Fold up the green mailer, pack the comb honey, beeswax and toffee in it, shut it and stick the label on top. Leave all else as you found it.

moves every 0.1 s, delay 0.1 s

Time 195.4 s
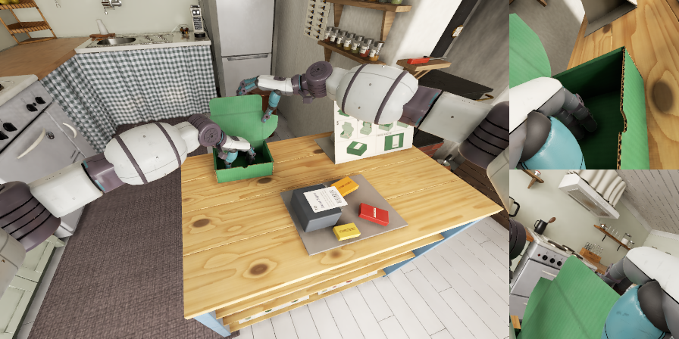C545 R500581420443581513423442526103t522496653i529619655m506620654e622552322 L485635395497600505423501437086t521496653i530390654m506390654e386574298 E487545

R500501500500479505500e469535513 L499514500
R499503498500475503500e460531517
R498502497500474500500 Lt501497501i501500501
R497502495500476496500i501500500
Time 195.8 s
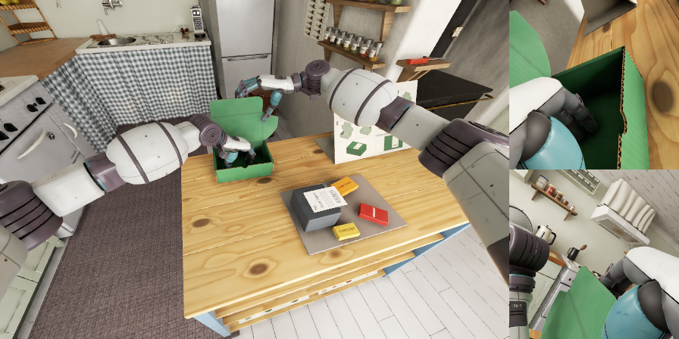C545 R500581417439579494421439500104t524495653i529620655m506620654e608563328 L485635395497600505423501437086t521496653i530391654m506390654e386574298 E487545

R496503495501480493500t497501500 Li500499501
R495505495504484490500 Lt500496501
R495506494509487489500t493502499i502500500 Li501499500
R495506493515491490500t492502499
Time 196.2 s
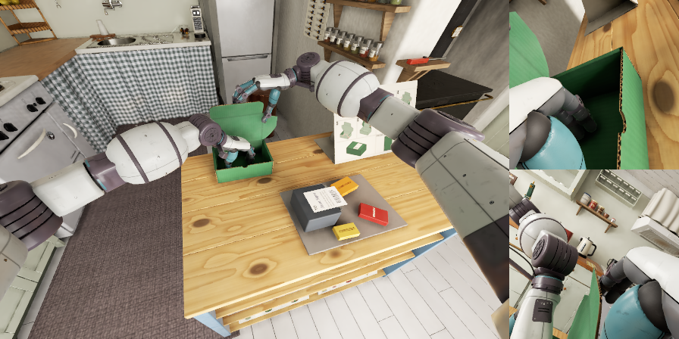C545 R500582414450586485417448479104t527496653i528622654m506620654e598559334 L485635395496600505423501436086t521496653i529390655m506390654e386574298 E487545

R496507493520496491500t490502499i503497501 Lm500501500
R497507494522499492500 Lt501493500i501503500m500502500
R497507495521500493500t489501500i504495502e524491491 Lt501488500i501506500m500503500
R496509496520500494500t490501500i503494502e522492491
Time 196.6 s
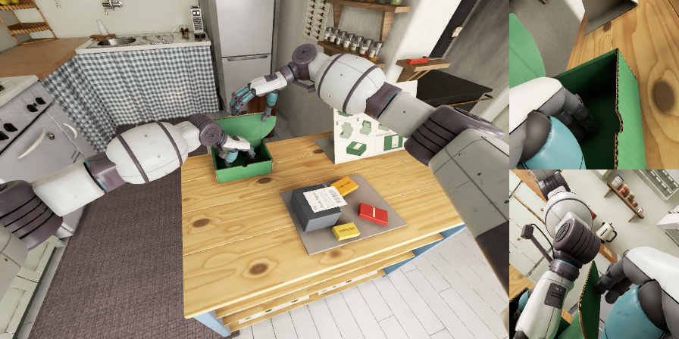C545 R499585411459591509413464466103t523497653i529622654m506620654e607556331 L485635395496600505423500436085t520495653i529389654m506392654e386574299 E487545

R496509497519501494500t490500500i503495501
R496509499515501493500 Lt502492501m500499500
R497509501511501492500 Lt502494500i500504500
R497507502507500494500 Lt502496500i500503500m500498500
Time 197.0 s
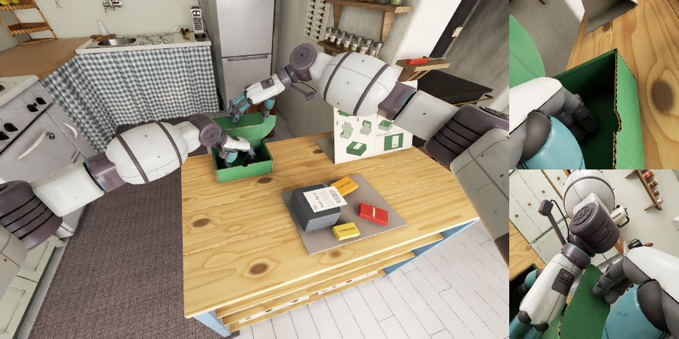C545 R498586411467590528410478463102t519497654i530619655m506620654e613555328 L485635395496600505423500437083t520494653i529390654m506393654e386574299 E487545

Rt496500499 Lt502496500i500502500
Rt497500499 Lt502497501i501501501
Rt498500499i500499500m501500501 Lm500499500
R500503503499500499500t501501500i499498500m501497501 Lt502497500i501500500
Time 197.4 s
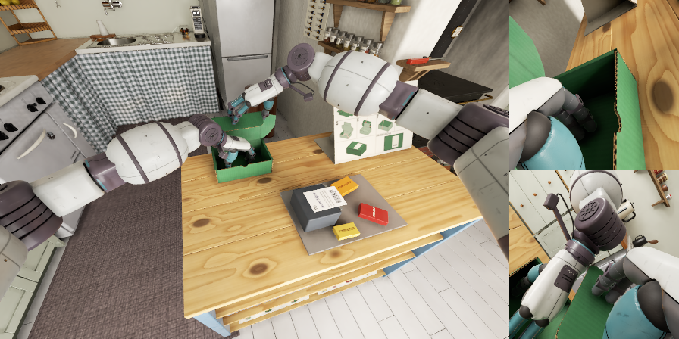C545 R498587410469590532409482463103t518496653i531618655m505620654e614554328 L485635395497600506423501437084t520495653i529391655m506391654e386574298 E487545

R504495504493501501500t503504501i499495500m500494501 Lt502498500
R509486506486503504500t504508501i499492500m500490500
R512479507483504506500t503510500i499489500m500489500
R513479507482504507500t501510500i499488500m500489500e497495502
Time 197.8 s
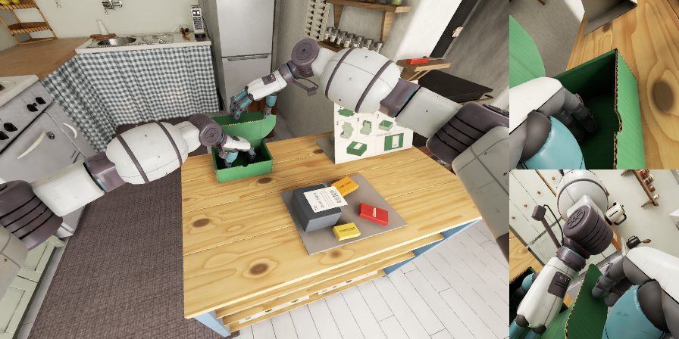C545 R501581411464592519409471470087t521503654i530612655m506611655e613553328 L485635395496600505423501437085t520495653i530391654m506391654e386574298 E487545

R514480507482505507500t500510500i500488500m500489500
R517483509483507507500t500510500i500489500m500489500
R524493513486510507500t500510500i500495500m500495500
R532502518489514507500t500502500i500496500m500496500
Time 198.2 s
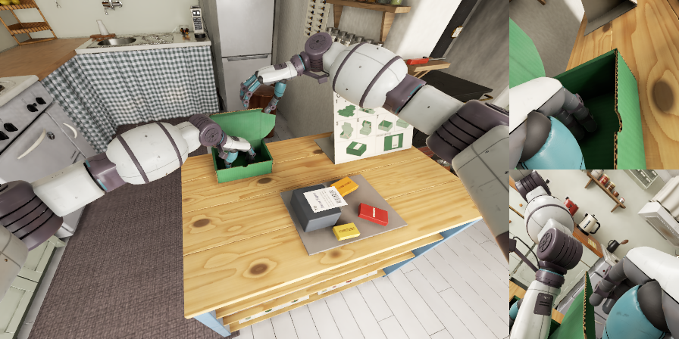C545 R508574413455589502411456487062t521516653i530598655m506598655e614554327 L485635395496600505423501437085t520495653i530391654m506391654e386574298 E487545

R538513522493517506500t501509499i500492499m500495499e526509483
R541519524497518506500t500499500i500499500m500498500e529509480
R541524525499519505500t500502500i500501500e528510479
R539526525499519504500i500503500e525511479
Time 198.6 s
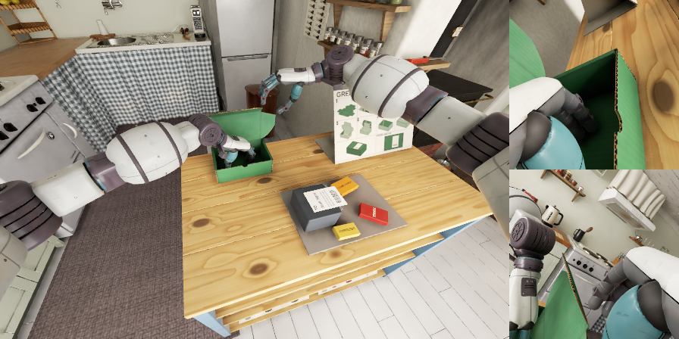C545 R524580422449585508415448513057t521519653i530596654m506596654e625557319 L485635395496600505423501437085t520496653i530391654m506391654e386574298 E487545

R532536521499517503500e519515481
R521546515499514503500t500501500e513520484
R505553506500508502500e504523490
R493553499e498523494
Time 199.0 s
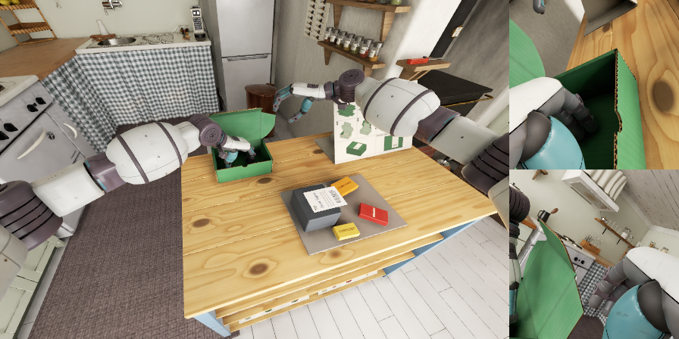C545 R534597427448583517422445529056t521519653i530596654m506596655e630565313 L485635395496600505423501437085t520496653i530391654m506391654e386574298 E487545

R491534499
R496514500i500499501
hold
hold
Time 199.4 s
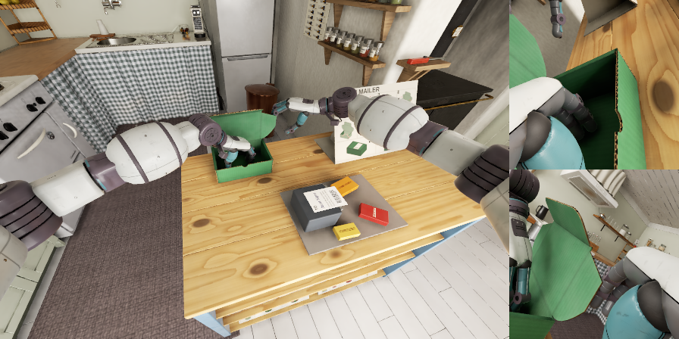C545 R532605427448583518422445529056t521520653i530597655m506596655e629568312 L485635395496600505423501437085t520496653i530391654m506391654e386574298 E487545

hold
hold
R499503503
R499504504i501500499
R499504503
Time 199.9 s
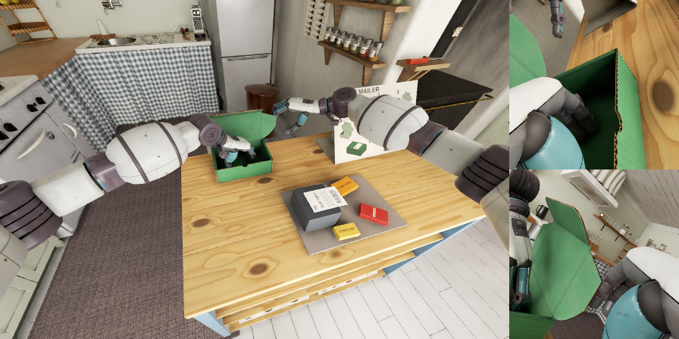C545 R532605427448583518422445529056t521520653i530596655m506596655e629568313 L485635395496600505423501437085t520496653i530391654m506391654e386574298 E487545

R500503502
hold
Ri499500501
R501502500
R505501492
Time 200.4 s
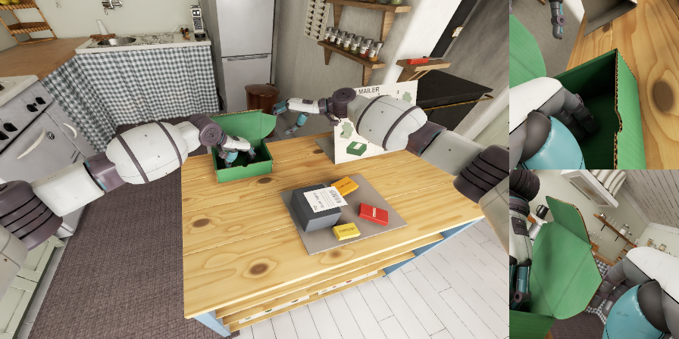C545 R532606427448583518422445529056t521520653i530597655m506596655e629569313 L485635395496600505423501437085t520496653i530391654m506391654e386574298 E487545

R508501483
R505501477
R500500476
R493501477i501499499e515495487
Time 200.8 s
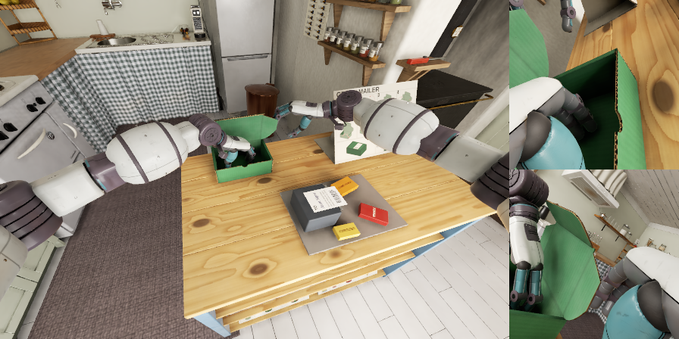C545 R533606418448584518422445529056t521520653i529596655m506596655e636568306 L485635395496600505422501437085t520496653i530391654m506391654e386574298 E487545

R488500479e511494491
R484501482
R481501485i501502500
R479501490
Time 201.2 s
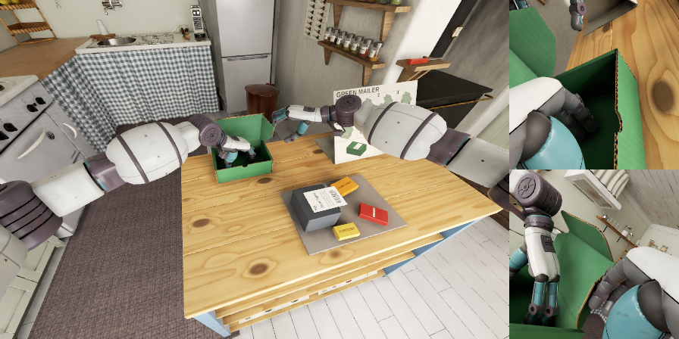C545 R527605410448584518422445529055t521520653i530594654m506596655e639567303 L485635395496600505423501437085t520496653i530391654m506391654e386574298 E487545

R479501494
R486501498i501503501
hold
Ri501503501
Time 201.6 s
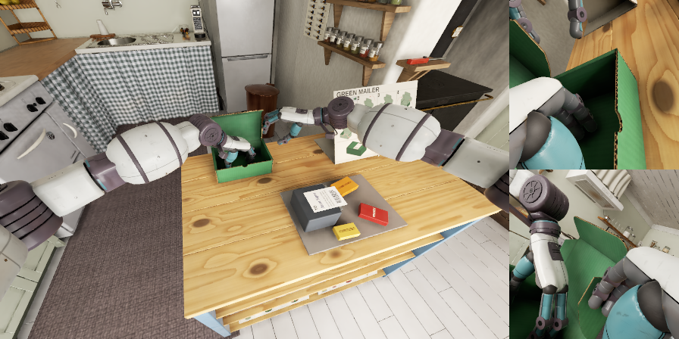C545 R522605408448584518422445529056t521520653i530596655m506596655e638567304 L485635395496600505422501437085t520496653i530391654m506391654e386574298 E487545

hold
R501502504t500498500i500504500m500502500
R510504511500497500500t500495500i500508500m500505500
R520505519499494500500t500492500i500512499m500509500e491504507
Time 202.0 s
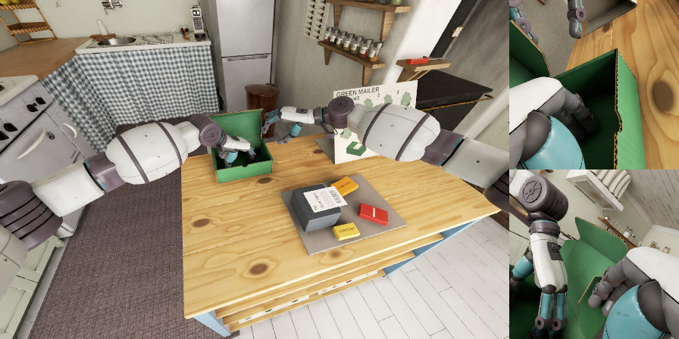C545 R523605409448583517421445528060t521518653i530599655m506598655e637568305 L485635395496600505423501437085t520495653i530391654m506391654e386574298 E487545

R523505525t500490500i500515499m500510500e490502509
R522502524500498499500t500490500i500515499m500509500e492500508
R525501512501496497500i499511499m500506500e498497503
R527500499501493495500i499500500e504492499 L499509499
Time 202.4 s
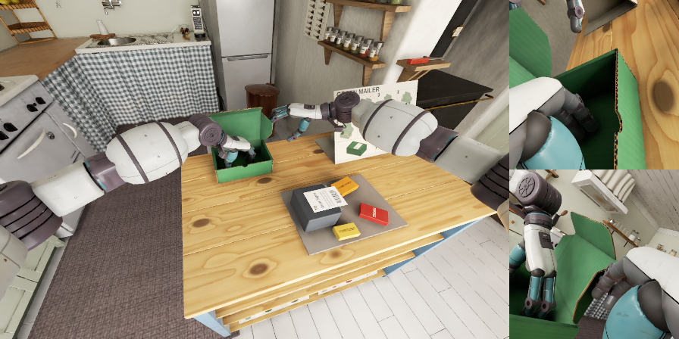C545 R533606416448584514419446523086t521507653i530617654m506609655e634568307 L485635395497600505422501437085t520496653i530391654m506391654e386574298 E487545

R522501488501490493500i500494501e507489497 L499490497501499500500
R513501481501488491500 L499468496501497499500
R507498477502487491500 L500448497501497499500t501500500i500499500m500499500e490475502
R503497475502487490500 L496445494501498499500t500501500e488472501
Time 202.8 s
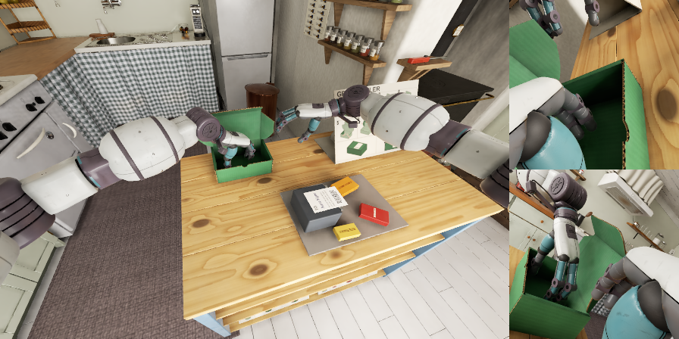C545 R540606408455589508411455508085t521505653i530611655m506610655e637564306 L485623393497600506425501434083t522494653i530391654m506390654e383568297 E487545

R493499475502489488500i500499500 L487453488502503498500
R480500477502491487500 L474466484503508497500
R466499480502494486500 L462480480504512495500
R461499483503497487500e488487515 L455492477505515494500
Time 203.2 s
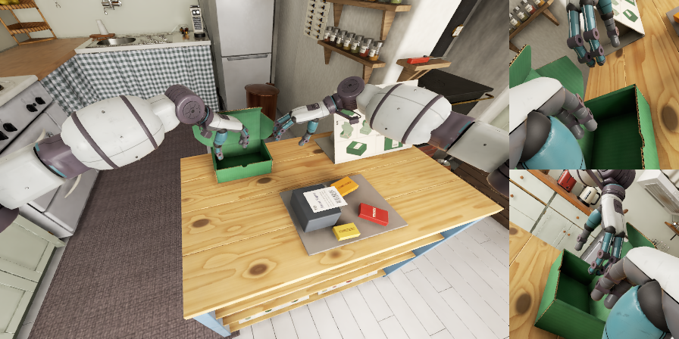C545 R534606399471595507404471495084t521505653i530610655m506610655e636559308 L475608387501599511419508442084t522494653i530390654m506390654e371563290 E487545

R474499490502499492500e492490510 L453498476505517493500
L458498478505516494500
L476499487503510496500
L493501496
